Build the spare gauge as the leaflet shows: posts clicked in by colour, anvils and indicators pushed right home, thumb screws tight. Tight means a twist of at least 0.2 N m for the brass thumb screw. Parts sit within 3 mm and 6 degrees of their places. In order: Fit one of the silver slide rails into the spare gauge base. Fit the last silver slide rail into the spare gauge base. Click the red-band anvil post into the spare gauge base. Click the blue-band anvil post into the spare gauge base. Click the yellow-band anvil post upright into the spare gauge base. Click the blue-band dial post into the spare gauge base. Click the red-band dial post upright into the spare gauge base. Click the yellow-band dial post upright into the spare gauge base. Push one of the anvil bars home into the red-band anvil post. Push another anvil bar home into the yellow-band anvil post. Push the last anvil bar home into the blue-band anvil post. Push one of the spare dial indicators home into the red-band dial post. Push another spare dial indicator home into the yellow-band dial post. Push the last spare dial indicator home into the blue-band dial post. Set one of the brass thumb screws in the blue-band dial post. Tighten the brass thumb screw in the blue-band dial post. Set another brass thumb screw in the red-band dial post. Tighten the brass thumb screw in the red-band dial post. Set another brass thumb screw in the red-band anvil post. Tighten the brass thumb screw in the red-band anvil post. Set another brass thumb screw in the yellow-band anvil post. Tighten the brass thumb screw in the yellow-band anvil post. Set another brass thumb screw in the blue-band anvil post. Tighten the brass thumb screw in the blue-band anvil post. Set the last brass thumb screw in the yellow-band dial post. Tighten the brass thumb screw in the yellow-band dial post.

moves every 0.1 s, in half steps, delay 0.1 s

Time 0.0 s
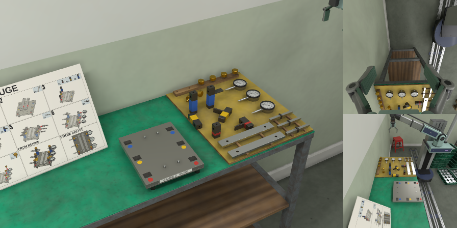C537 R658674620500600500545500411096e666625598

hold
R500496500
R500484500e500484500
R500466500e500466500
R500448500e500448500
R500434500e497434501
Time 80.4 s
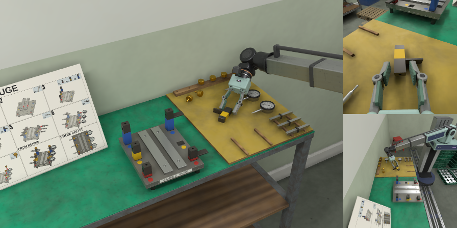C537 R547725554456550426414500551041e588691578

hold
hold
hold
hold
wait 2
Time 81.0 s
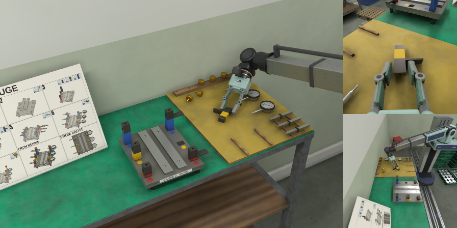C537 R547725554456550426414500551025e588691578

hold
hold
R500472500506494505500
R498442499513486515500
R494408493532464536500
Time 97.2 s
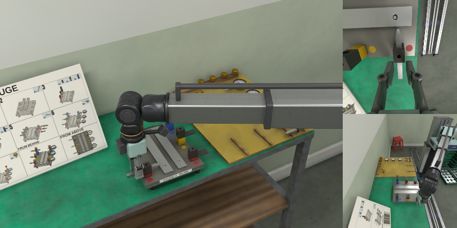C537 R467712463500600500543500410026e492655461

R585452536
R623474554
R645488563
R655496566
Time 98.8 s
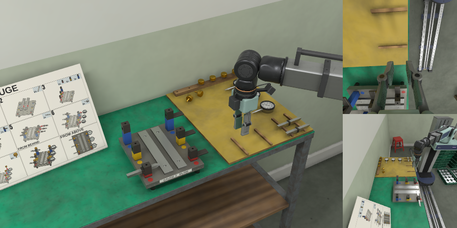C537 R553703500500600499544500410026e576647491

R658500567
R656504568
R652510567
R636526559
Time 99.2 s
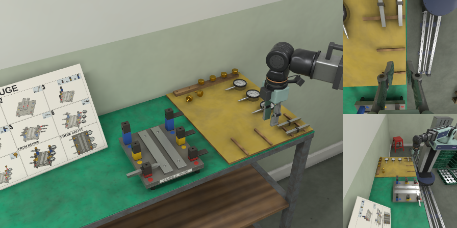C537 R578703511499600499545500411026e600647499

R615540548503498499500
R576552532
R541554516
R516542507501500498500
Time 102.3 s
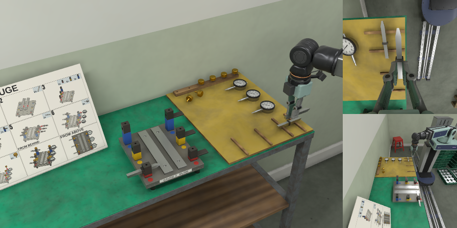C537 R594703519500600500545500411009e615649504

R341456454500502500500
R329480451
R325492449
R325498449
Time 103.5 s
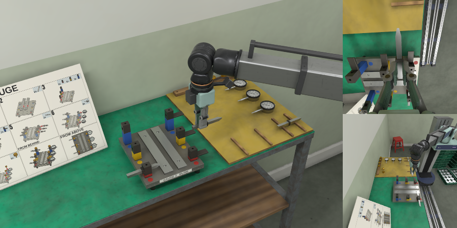C537 R513695495500600500544500410009e540640489

R327500450
R328498448
R328498448
R327498450
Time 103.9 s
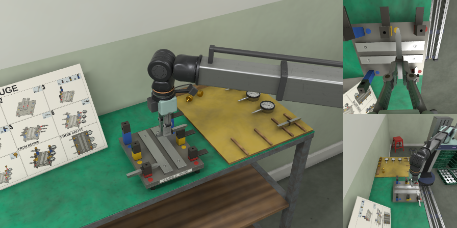C537 R486695487500600500544500410009e513640483

R325500449500502500500
R327506450
R333514451
R362540460
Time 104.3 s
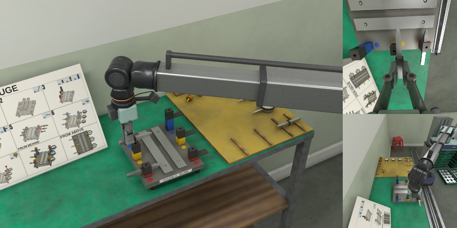C537 R458696479501600500543500410009e485640476

R401562471
R453568487
R491554500
R510532507
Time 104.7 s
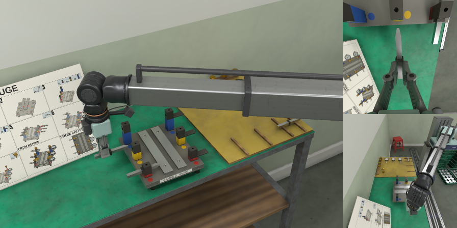C537 R442705475501600500543500410009e467647472

R513516506
R507508503
hold
hold
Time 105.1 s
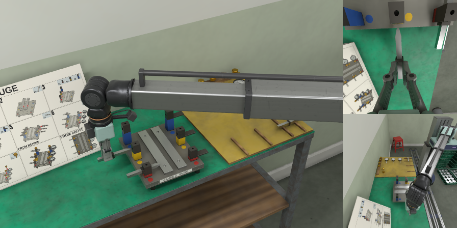C537 R444708476500600500543500410009e468651472

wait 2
R509500504
R520500509
R530500516
R537498519
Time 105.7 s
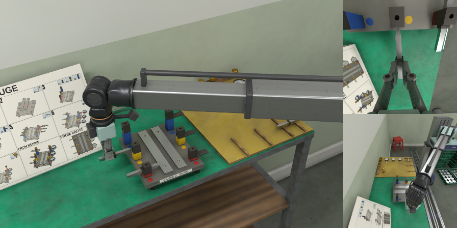C537 R446708476500600500543500410009e470651473

R540498518
R542500519
R540500518
R540500518
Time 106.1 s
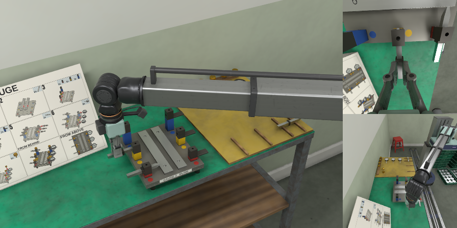C537 R452708480500600500543500410009e476651476

R535500516
R531500514
R520500509
hold
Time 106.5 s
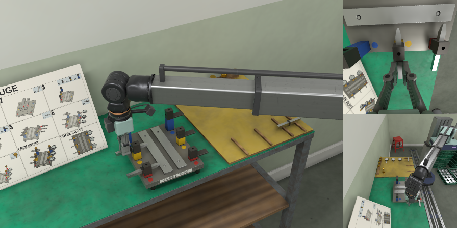C537 R457708482500600500543500410009e481651478

hold
R502500501500500500517
hold
R500500500
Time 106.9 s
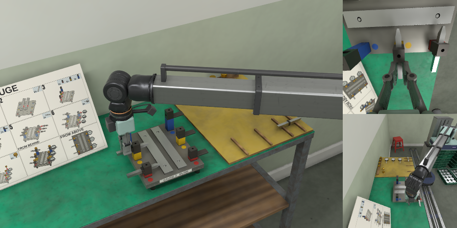C537 R458708482500600500543500410017e483651478

hold
hold
hold
hold
R500472500
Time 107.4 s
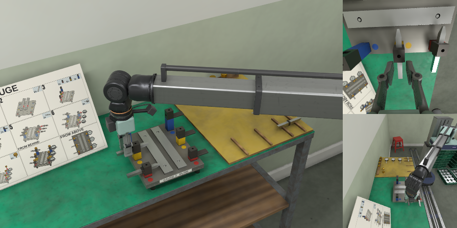C537 R458708482500600500543500410026e483651478

R507446503
R545438516
R591452532499500502500
R632474547498500504500
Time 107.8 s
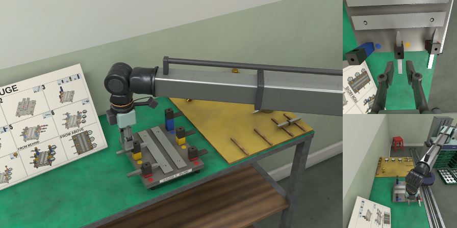C537 R461701483500600500543500410026e484645479

R653488554497498507500
R663498556497498507500
R665500557497498507500
R665500557495500506500
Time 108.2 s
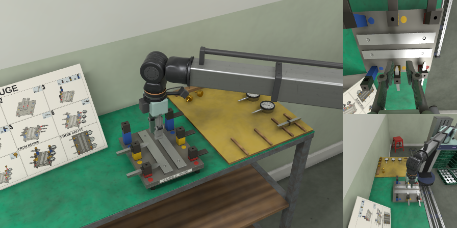C537 R485698492496600498543500410026e508642486

R665500557495500506500
R664500559494500508500
R666500560496498509500
R665500557496498509500
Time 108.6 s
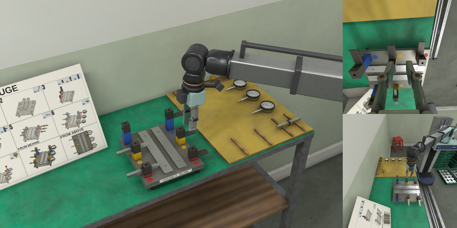C537 R511698501492600496544500410026e536643495

R665500557497498507500
R665500557497500507500
R665500557497500507500
R667500558496500509500
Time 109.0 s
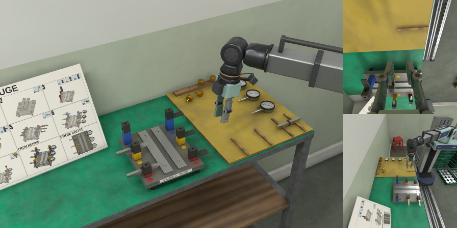C537 R538698511487599493544500410026e564643503

R667500558496498509500
R667500558497498507500
R665502557497498507500
R662510558497500507500
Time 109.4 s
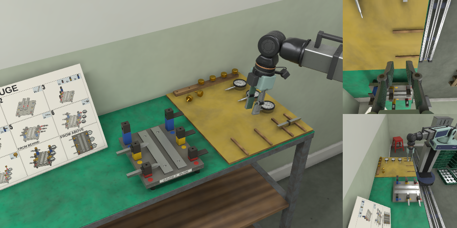C537 R565698520482598491545500411026e592644510

R655524555497500507500
R632548547
R602568536498500504500
R564576523
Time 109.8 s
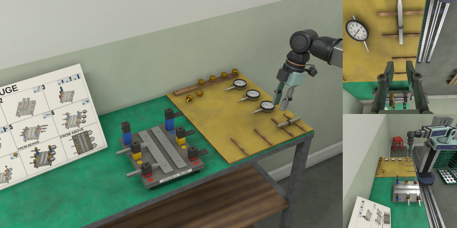C537 R589703529477597489545500411026e617647517

R534568511
R512548503
R502528501
R500512500
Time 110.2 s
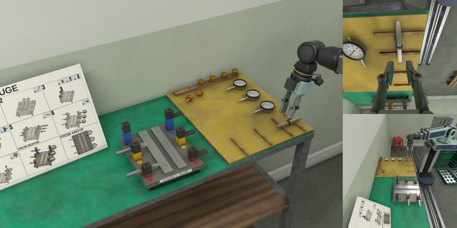C537 R595713531477597488545500411026e625656519

hold
hold
R500520500
R500538500
R500556500
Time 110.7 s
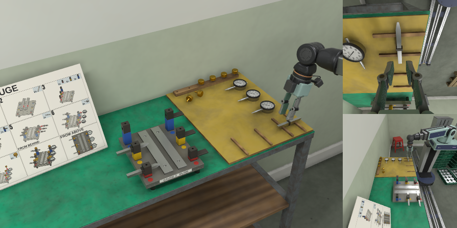C537 R595714531477597489545500411026e625657519

R500558500
R500542500
hold
hold
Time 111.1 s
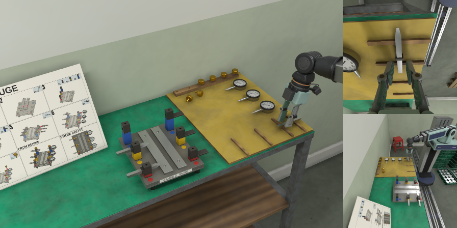C537 R595723531477597488545500411026e624665519

R500502500500500500474
hold
hold
hold
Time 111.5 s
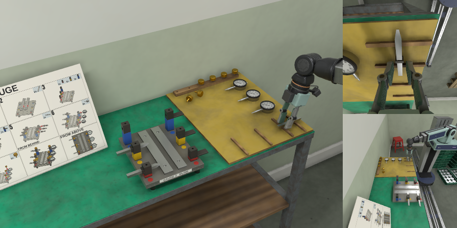C537 R595724531477597489545500411023e624665519

hold
hold
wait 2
R500472500
R500440500
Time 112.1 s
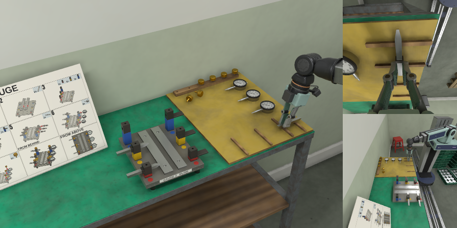C537 R595724531477597488545500411009e624665519

R496398498
R488370497
R464358492
R434362485
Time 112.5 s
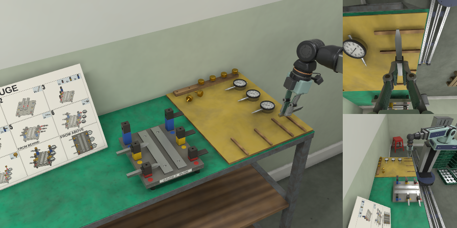C537 R594708530477597489545500411009e624655519

R394392476
R363426468
R341460463
R331482461
